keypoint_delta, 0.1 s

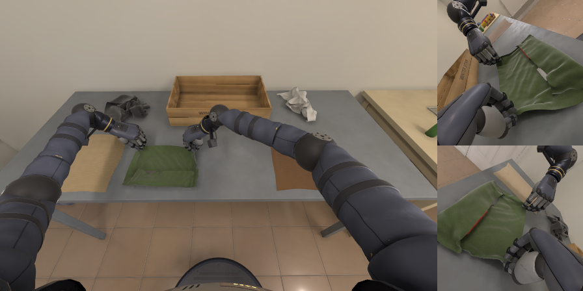R -104 575 463, -1 100 9, -100 -2 5, 0, tips 16 45 121, 21 56 125, 4 53 123, -13 51 122, -27 54 109. L -350 575 471, 4 99 9, -100 5 -3, 0, tips 16 -45 122, 21 -58 125, 4 -55 124, -12 -52 122, -28 -55 109. Base. Head 0 50. Camera 615, 0 77 64, 100 0 0

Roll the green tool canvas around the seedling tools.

R499476477506498519497498520t501507497i500492497m500499500r500501500l500500500 L499477476502497521502497521t501491496i499510497m500501500r500499500l500499500 B500500500
